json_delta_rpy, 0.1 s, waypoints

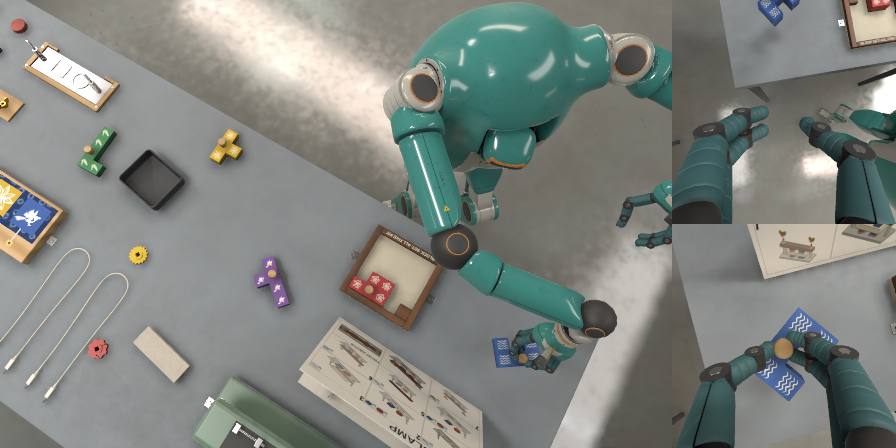R 612 -84 123, 23 -35 -91, -84 -55 0, 11, tips 0 -17 144, 12 11 146, -12 12 146. L 400 174 279, 22 -35 -91, -83 -55 1, 34, tips 0 26 146, 12 -25 147, -12 -25 147. Base. Camera 531 -509 1283, -27 6 -96, 21 98 0

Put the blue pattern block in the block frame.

{"right": {"position": {"x": -0.9, "y": -1.1, "z": 0.4}, "rotation": {"roll": 0.1, "pitch": -0.1, "yaw": 0.5}, "grip": 0.00, "thumb": {"thumb_x": 0.0, "thumb_y": 27.2, "thumb_z": -13.6}, "index": {"index_x": 0.0, "index_y": -21.4, "index_z": -10.7}, "middle": {"middle_x": 0.0, "middle_y": -20.7, "middle_z": -10.5}}, "left": {"position": {"x": -0.5, "y": -1.3, "z": 1.2}, "rotation": {"roll": 0.1, "pitch": -0.1, "yaw": 0.0}, "thumb": {"thumb_x": 0.0, "thumb_y": 0.1, "thumb_z": 0.3}, "index": {"index_x": 0.0, "index_y": -0.3, "index_z": 0.1}, "middle": {"middle_x": 0.0, "middle_y": -0.3, "middle_z": 0.1}}, "base": {"forward": -38.5, "left": -29.8, "turn_left": 4.1}}
